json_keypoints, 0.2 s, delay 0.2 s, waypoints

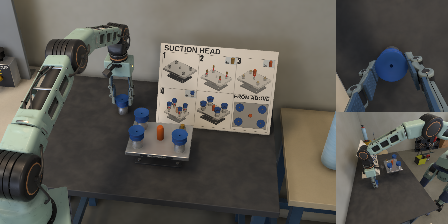R 619 -339 885, -1 0 -100, 42 91 -1, 49. Base. Camera -705 -160 1930, 74 -20 -64, -26 -97 0
{"arm": {"points": [620.9, -338.2, 1005.2, 604.8, -370.0, 885.5, 634.2, -307.3, 884.9]}, "base": [0.0, 0.0, 0.000]}

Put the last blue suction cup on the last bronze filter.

{"arm": {"points": [575.5, -368.6, 1048.4, 576.0, -398.7, 928.4, 571.7, -338.8, 928.4]}, "base": [0.0, -0.4, 0.000]}
